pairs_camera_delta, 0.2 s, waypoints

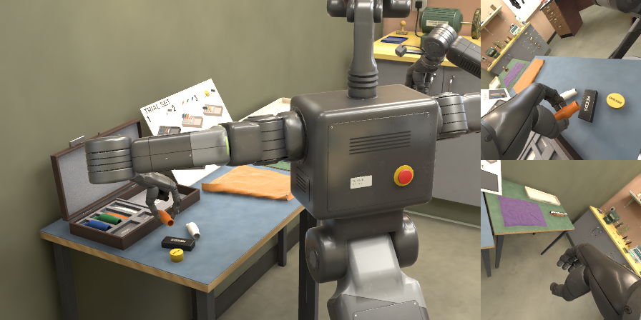R 516 -181 1965, 2 92 38, -12 -38 92, 36, tips 15 21 125, 21 72 125, 4 73 125, -12 73 122, -27 75 109. L -202 145 1754, 3 93 38, -88 20 -42, 19, tips 15 -31 124, 24 -66 125, 6 -65 125, -10 -43 56, -22 -42 51. Base. Camera 862, -2 -93 -37

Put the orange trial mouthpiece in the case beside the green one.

R: position x=+0 y=+0 z=+0 rotation rx=-0.1 ry=+0.0 rz=+0.0 thumb thumb_x=+0 thumb_y=+0 thumb_z=+0 index index_x=+0 index_y=-1 index_z=+0 ring ring_x=+0 ring_y=+0 ring_z=+0 little little_x=+0 little_y=+0 little_z=+0 | L: position x=-46 y=-10 z=+30 rotation rx=-0.3 ry=-9.7 rz=-3.3 grip=-15 thumb thumb_x=+3 thumb_y=-30 thumb_z=-13 index index_x=-2 index_y=+16 index_z=-6 middle middle_x=+0 middle_y=+17 middle_z=-8 ring ring_x=+0 ring_y=+1 ring_z=+0 little little_x=+1 little_y=+1 little_z=+1 | base forward=+0 left=+0 turn_left=+0.0
